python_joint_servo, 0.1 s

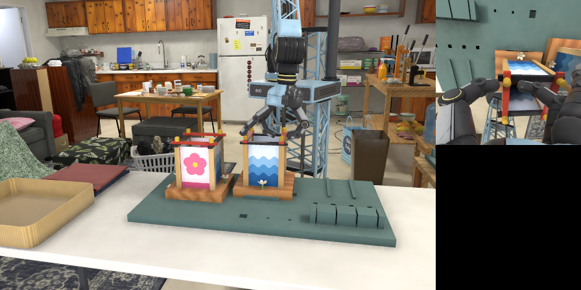R joints -31 38 4 99 -10 43 104, 641 367 232, 4 -6 -100, 46 -88 7, 33, tips 0 -29 158, 30 123 158, 0 28 160, -30 123 158. Torso joints 607. Base. Camera 1642 988 542, -71 -64 -27, -66 75 -3
arm.servo_j([-0.538, 0.660, 0.073, 1.733, -0.172, 0.755, 1.808])
arm.gripper.move(0.033)
arm.move_thumb(0.000, -0.029, 0.158)
arm.move_index(0.030, 0.123, 0.158)
arm.move_middle(0.000, 0.028, 0.160)
arm.move_ring(-0.030, 0.123, 0.158)
torso.move(0.607)
base.move(0.000, 0.000, 0.000)

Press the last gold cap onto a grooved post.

arm.gripper.move(0.032)
arm.move_thumb(0.000, -0.028, 0.158)
arm.move_index(0.030, 0.125, 0.157)
arm.move_middle(0.000, 0.027, 0.160)
arm.move_ring(-0.030, 0.125, 0.157)
